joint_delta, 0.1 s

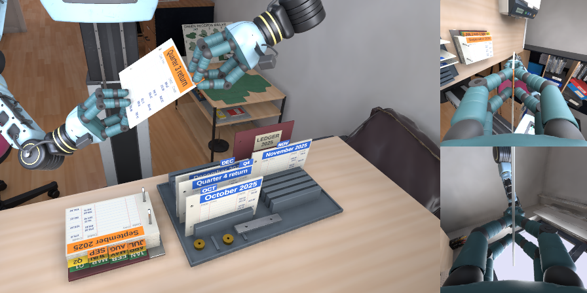R joints 43 17 -71 54 7 74 56, 494 48 1109, 0 85 53, 12 -53 84, 0, tips 19 -7 130, 19 7 131, -19 6 131, -19 -7 131. L joints 89 53 -90 71 -35 75 -74, 558 188 1189, 0 -84 -55, 12 -54 83, 0, tips 18 8 130, 19 -8 131, -19 -9 131, -19 8 130. Torso joints 831. Base. Camera 1111 73 1438, -77 23 -59, 25 97 6

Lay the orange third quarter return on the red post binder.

R500501500501500500500500t500525484i500466474m500463471r500535473 L516510505477501539503514t500508500i500492499m500493499r500508500 B500500500
